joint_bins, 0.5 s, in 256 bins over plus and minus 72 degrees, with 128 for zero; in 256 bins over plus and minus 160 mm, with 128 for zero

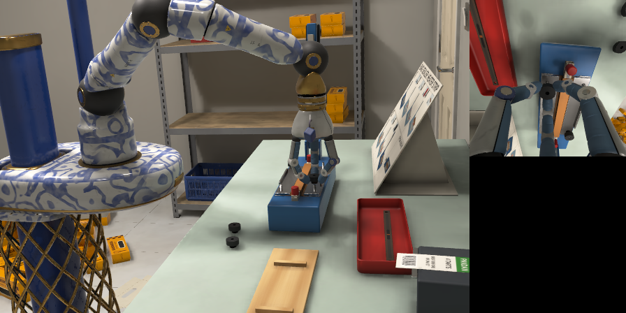R joints 39 53 51 82 -43 66 -136, 593 -84 976, -1 0 -100, -90 43 0, 20, tips 0 -19 146, 16 9 146, -16 9 146. Torso joints 594. Base. Camera 764 -1236 1367, -28 92 -28, 96 27 -7

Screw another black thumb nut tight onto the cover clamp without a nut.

128 129 127 128 128 127 128 9 128 128 128 128 128 128 128 127 127 128 128 128 128
